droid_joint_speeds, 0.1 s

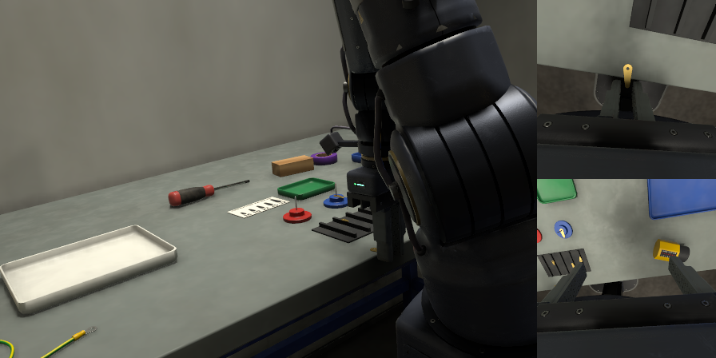R joints -20 21 -5 81 -18 84 18, 469 -176 234, 0 0 -100, 0 -100 0, 110. L joints -35 23 -6 138 -29 32 64, 262 99 8, 0 0 -100, 15 -99 0, 15. Torso joints 447. Camera -192 552 288, 83 -50 -25, -54 -84 -11

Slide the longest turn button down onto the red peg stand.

[0.00, 0.00, 0.00, 0.00, 0.00, 0.00, 0.00, 0.00, 0.00, 0.00, 0.00, 0.00, 0.00, 0.00, 0.00, 0.90, 0.000]
